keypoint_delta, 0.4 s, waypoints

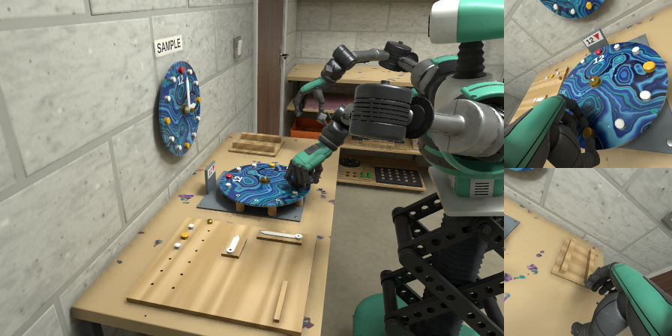R 198 373 1254, 1 100 0, -87 1 50, 60, tips 15 9 124, 21 84 126, 4 85 125, -12 85 121, -28 87 109. L 142 487 926, -1 100 0, 96 1 28, 8, tips 18 -30 106, 18 -62 108, 7 -45 63, -10 -43 56, -22 -42 51. Base. Camera 528, 0 42 91, 100 0 0

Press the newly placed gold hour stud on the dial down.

R500500500496500502504500498t500500500i500500500m500500500r500500500l501500500 L500500500505501501495501498t500504501i499497500m500501506r500501504l500502503 B500500500
